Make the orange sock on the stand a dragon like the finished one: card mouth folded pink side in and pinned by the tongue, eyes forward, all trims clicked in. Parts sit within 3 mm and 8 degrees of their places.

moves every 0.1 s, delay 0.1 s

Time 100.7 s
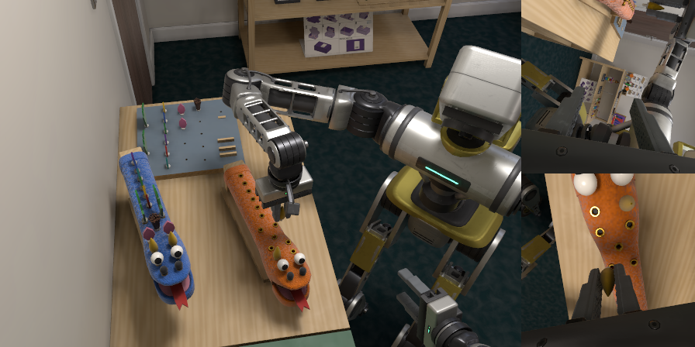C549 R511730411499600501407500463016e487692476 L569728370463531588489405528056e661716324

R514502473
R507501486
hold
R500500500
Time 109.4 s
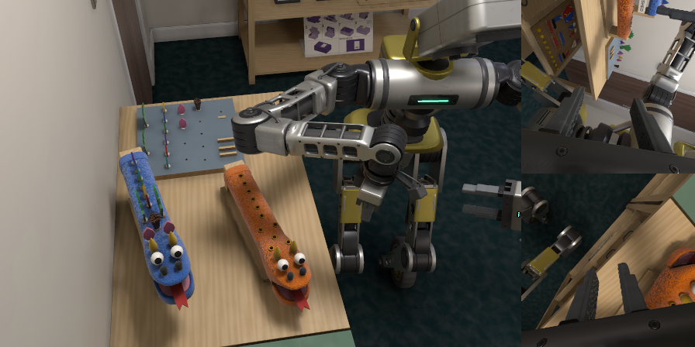C549 R555724412500600501453501412025e494688440 L613728424416530545473405515056e715716449

B500500427
R499500500 B500500426
B500500428
B500500431
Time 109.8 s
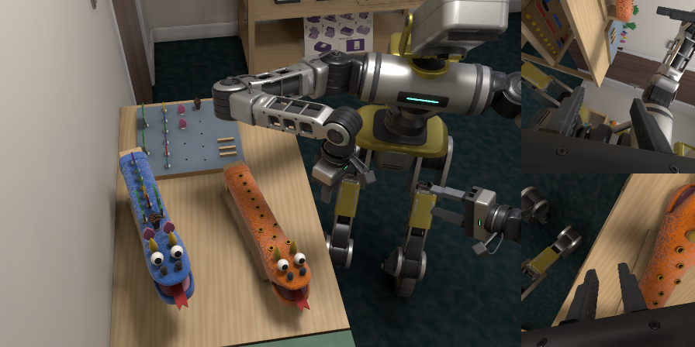C549 R535723425500600501435501424025e482688465 L594728424428531562477405520056e700716426

R501500500 B500500437
B500500445
B500500455
B500500467
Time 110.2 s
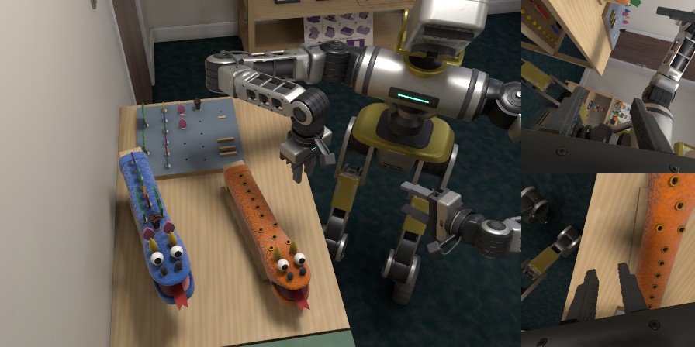C549 R522723439500600501422501438025e477688489 L579728426441531574481405524056e682716408

B500500480
R501500499 L501500500
hold
L501500499
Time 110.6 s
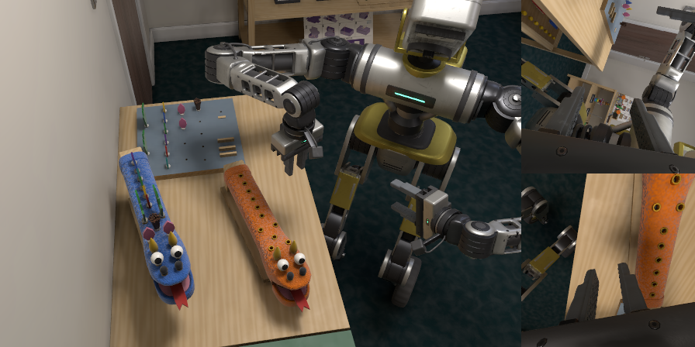C549 R519723443500600501419501442025e476688497 L576728428445531577482405525056e676716403

hold
hold
R499501501500500500508
R491503509500501500500
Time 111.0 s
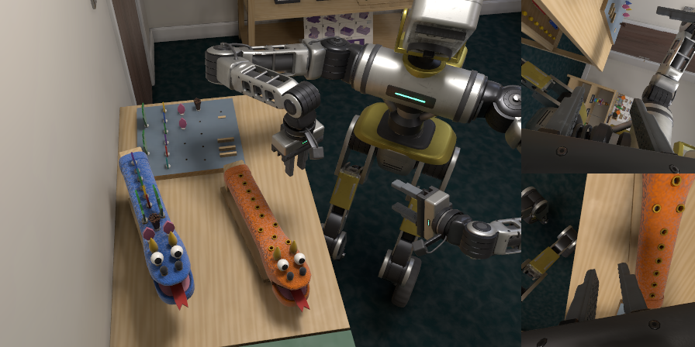C549 R519724443500600501419501442025e476688497 L576728427444531577483405525056e676716403

R482507519500502500500
R473511529500504500500
R468513535500505500500
R465514537500505500500
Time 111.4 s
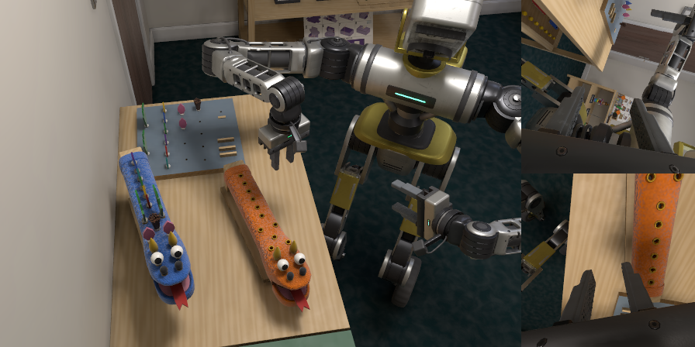C549 R510727452500600501416501445033e473691508 L576728427444530577483405525056e676716403

R464515538500506500500
R464515539500506500500
R464514539500506500500
R464514538501507500500
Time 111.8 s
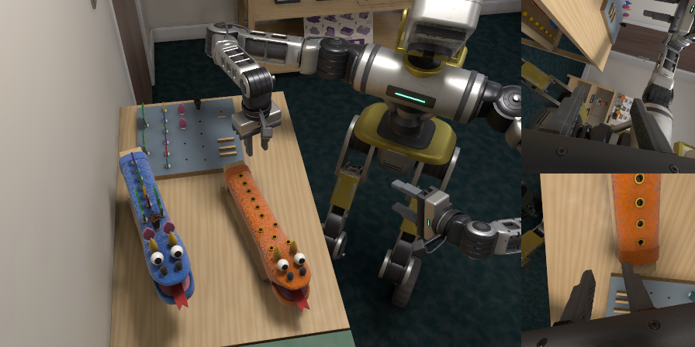C549 R494734469501600500412501453033e473696533 L576728427444530577483405525056e676716403

R463514538501507501500
R464515538500507501500
R464515539500507500500e521503541
R463514538500507500500e521504535
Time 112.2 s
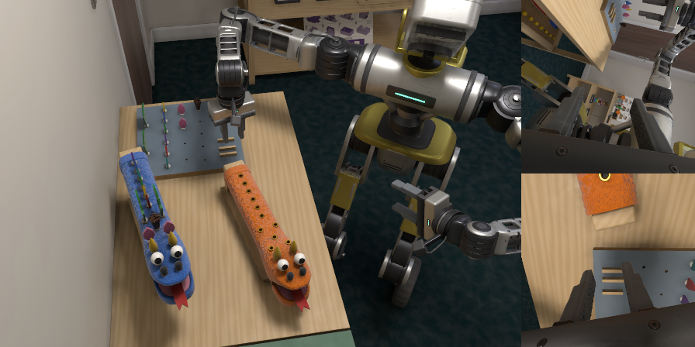C549 R479740487500600500407500462033e481698555 L576728427444530577483405525056e676716403

R464514538500507500500e520503529
R464514538500506501500e518501524
R464514538500506501500e516500520
R464515538500506500500e513500515
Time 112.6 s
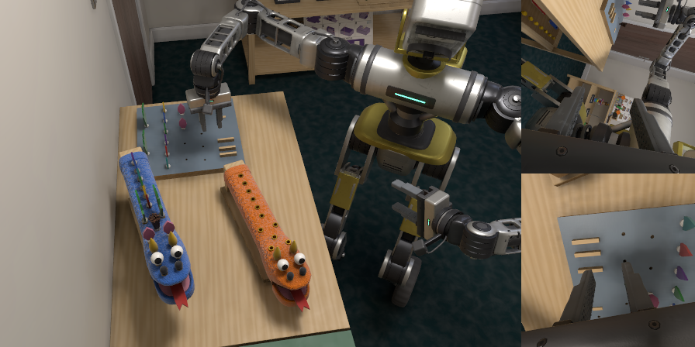C549 R463746504500600500404500472033e491699568 L576727427444531577483405525056e676716403

R464515538500506500500e510500512
R464514537500506501500e507500508
R466513536500505501500e505500506
R472511530500504501500e502500503
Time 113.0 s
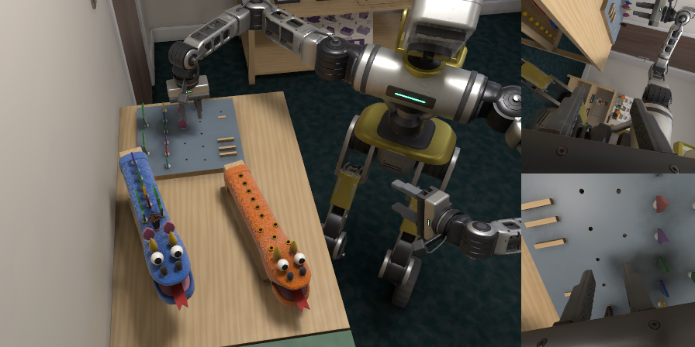C549 R447753521500600500402500481033e496699574 L576728427444531577483405525056e676716403

R480508521500503500500e500500501
R489504511e499500499
Re500500500
hold
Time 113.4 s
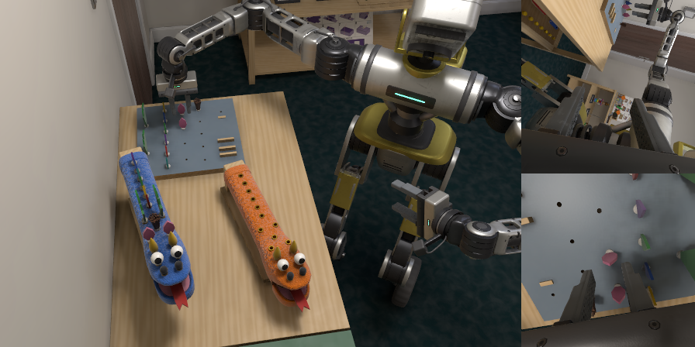C549 R440756529501600500401501484033e496699574 L576728427444531577482405525056e676716403

hold
hold
hold
R499515499
R498530499501500501500
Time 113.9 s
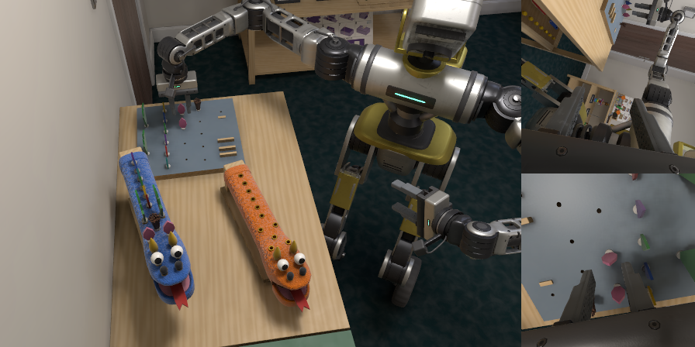C549 R440756529500600500401500484033e496699574 L576728427444531577483405525056e676716403

R499533499
R500527500e498504498 Le499500500
R500515500
hold
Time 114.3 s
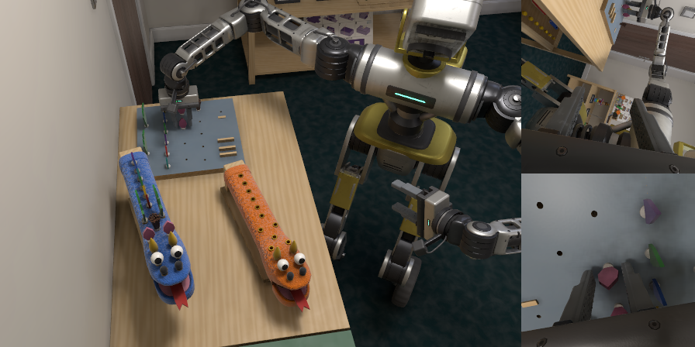C549 R440769529500600501401500484033e495700573 L576728427444531577483405525056e676716403

hold
hold
R500500500500500500467
hold
hold
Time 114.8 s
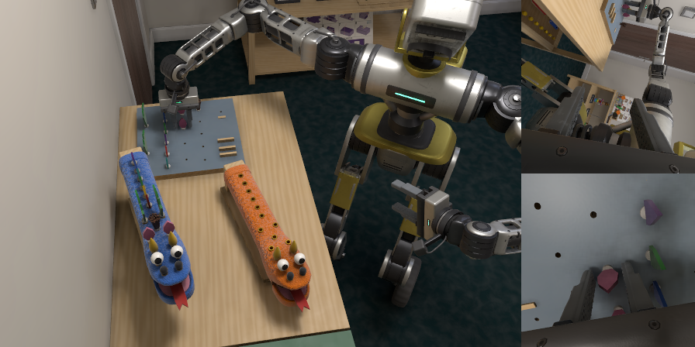C549 R439770529499600501401500484023e495700573 L576728427444531577483405525056e676716403

hold
R500496500
R500488500
R503481492
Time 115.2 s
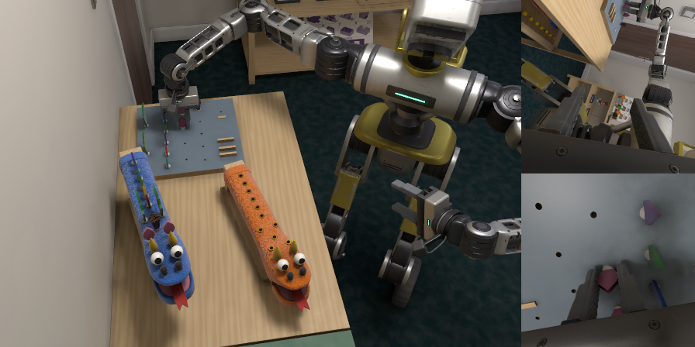C549 R439768529499600501401500484023e495700573 L576728427444531577482405525056e676716403

R508478477500499500500
R513480464500498500500
R517484455500498500500
R518487450500498499500
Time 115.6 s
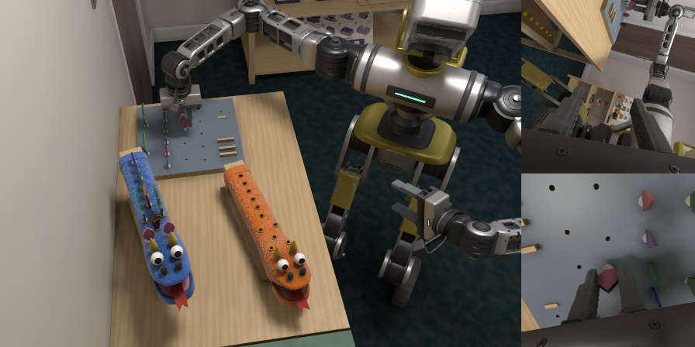C549 R443759517499600501402499482023e493699571 L576728427444531577482405525056e676716403

R518488449500498499500
R519488449500497500500
R519487450499497500500
R518487450499498500500
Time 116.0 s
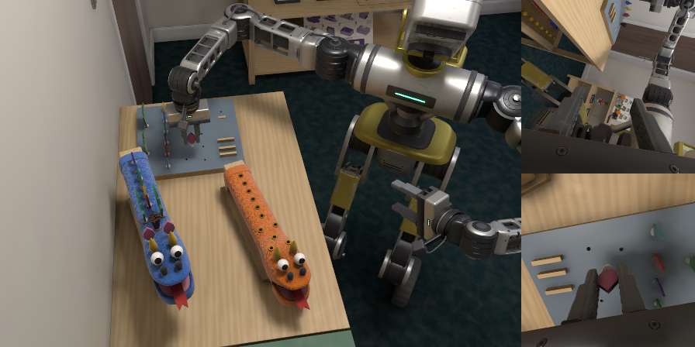C549 R451754494499600501402500478023e485699560 L576728427444531577482405525056e676716403

R518488449500498500500
R519488450500497500500
R520487451500497500500
R522487451500497500500e489494457 Le500500500
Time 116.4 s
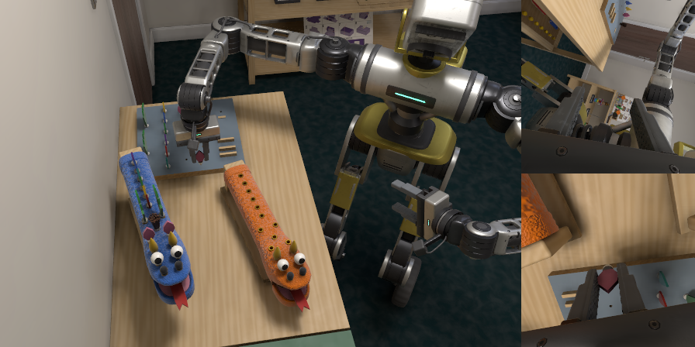C549 R459748472500600501403500475023e476699544 L576728427444531577482405525056e676716403

R525488452500497500500
R527488454499497500500
R530489455499497500500
R530489456500497500500
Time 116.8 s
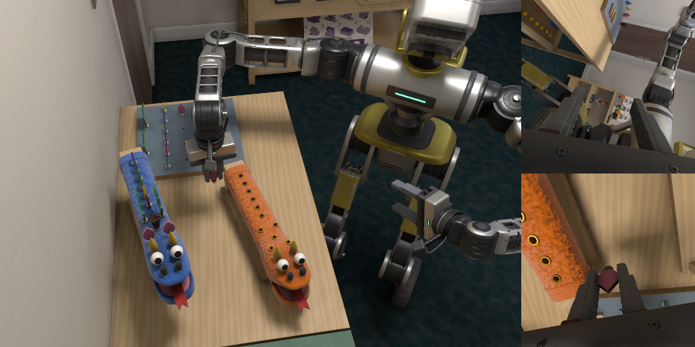C549 R470743451500600501404500470023e472696525 L576728427444531577482405525056e676716403

R531488456500497500500
R531488456499497500500
R531489456499497500500
R531489456500498499500
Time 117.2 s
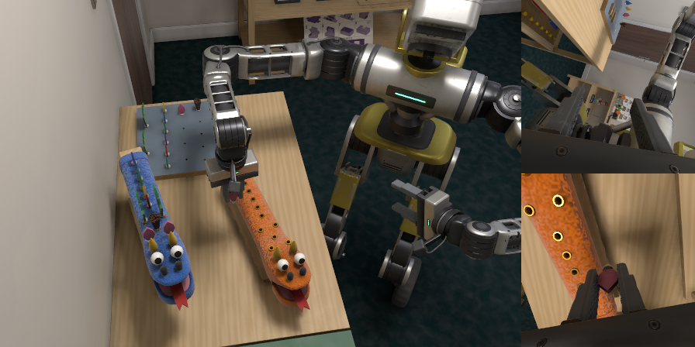C549 R484738431499600500406500466023e473694504 L576728427444531577482405525056e676716403

R531488456500498500500e519489454
R531488456499498500500
R530489457499498500500
R526490462500498500500
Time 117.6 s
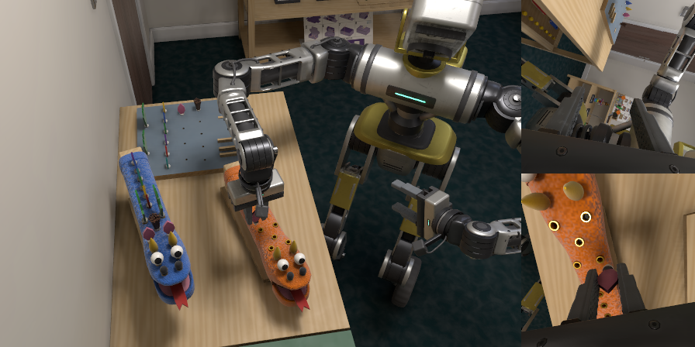C549 R497733412500600501407500463023e481690484 L576728427444531577482405525056e676716403

R521492470500498500500
R513495481
R505498493
R501500499
